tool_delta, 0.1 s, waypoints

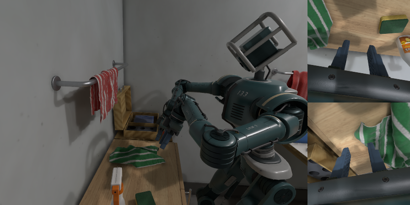R 43 501 933, -35 94 6, -19 -1 -98, 34. L 53 403 686, -44 89 -14, 3 -14 -99, 35. Base. Camera 585, 1 30 95, 100 -3 0

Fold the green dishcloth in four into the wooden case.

R503505504500500501500 L518490513500505488497 B500500500
